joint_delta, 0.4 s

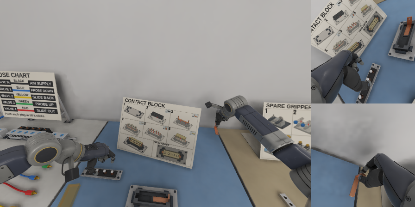R joints 48 78 -71 65 50 -71 36, 656 -390 102, 0 0 -100, 93 -38 0, 0, tips 15 40 124, 17 54 125, 6 44 66, -10 41 59, -21 40 53. L joints 77 96 -93 119 96 -47 -5, 408 201 103, 0 0 -100, -71 71 0, 35, tips 14 -12 124, 15 -81 125, 6 -43 74, -10 -40 66, -21 -39 59. Torso joints 569. Base. Camera 124 -3 574, 86 -2 -52, -3 -100 0

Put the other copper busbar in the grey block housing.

R520532531605514401547500t501509497i502492497m500501496r500501497l500501499 L498500500499499500501500t500501500i500500500m500500499r500500500l501500500 B500500500
